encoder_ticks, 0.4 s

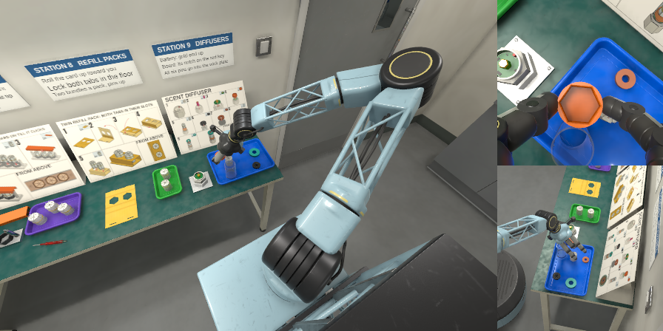R joints 72 61 78 134 85 -37 -54, 620 -28 123, 41 24 -88, 53 -85 2, 42, tips 0 -34 176, 30 97 175, 0 31 178, -30 98 175. Torso joints 501. Camera 6 166 846, 54 -30 -79, -49 -87 0
2871,2745,2931,3573,3013,1627,1429,42,0,-34,176,30,97,175,0,31,178,-30,98,175,501

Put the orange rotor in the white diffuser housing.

2739,2751,2945,3632,2864,1525,1752,27,0,-25,174,30,95,176,0,20,175,-30,94,177,501
